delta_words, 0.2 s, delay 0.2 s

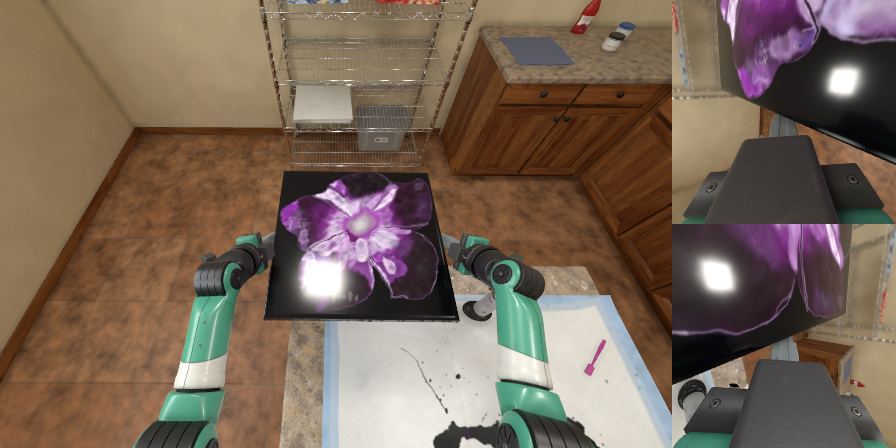R 265 617 353, -17 67 73, 19 -70 69, 0. L -156 615 353, 17 67 73, 18 70 -69, 0. Base. Head 0 57. Camera 1783, 0 84 54, 100 0 0

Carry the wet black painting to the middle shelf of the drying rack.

R left 7 up 2 away 2 ccw 1 tipleft 1 L right 7 up 3 away 1 tipright 1 open 1 B583499499
